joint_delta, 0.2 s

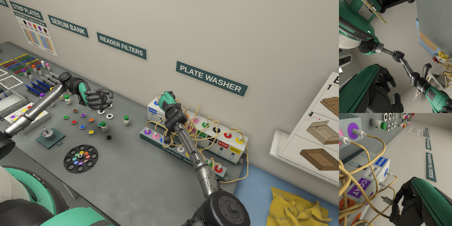R joints 64 34 -77 85 25 -19 -30, 662 -33 185, 92 -5 -40, 5 100 0, 0, tips 17 38 107, 19 52 109, 6 43 68, -10 41 61, -22 40 56. L joints 18 30 -4 95 125 -87 -165, 455 125 274, 54 -83 10, 84 54 0, 6, tips 18 -32 107, 18 -62 108, 6 -43 74, -9 -40 66, -21 -39 60. Torso joints 354. Base. Camera 77 -306 754, 63 32 -70, 51 -86 7

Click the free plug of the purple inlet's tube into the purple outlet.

R495491496472497533491500t501505498i501495497m500501501r500500501l500500500 L499499499504498503501499t500500500i500500500m500500500r500500500l500500500 B500500500
